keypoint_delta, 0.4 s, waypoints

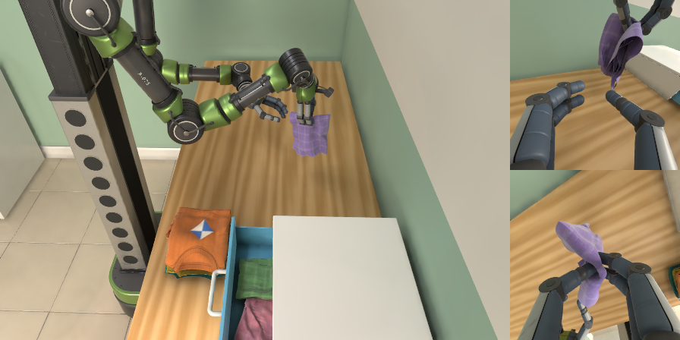R 164 727 1031, 14 99 -2, -42 3 -91, 0, tips 0 -4 141, 12 8 145, -12 8 145. L 78 796 1157, 80 31 -52, -53 -6 -85, 30, tips 0 24 145, 12 -23 146, -12 -23 146. Base. Camera 1765, -1 67 74, 100 1 0

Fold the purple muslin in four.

R518495505496500503490501507t500512493i500487494m500487494 L502506493490489485502483488t500500500i500500500m500500500 B500500500
